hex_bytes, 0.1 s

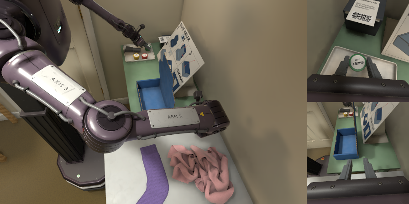R 154 615 436, -16 64 75, 98 0 20, 28. L -5 810 1146, 63 72 29, 41 0 -91, 43. Base. Camera 855, 4 80 61, 100 -5 0

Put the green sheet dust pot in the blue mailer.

800800800800800800BEA8488747837DB802827BA4800800800
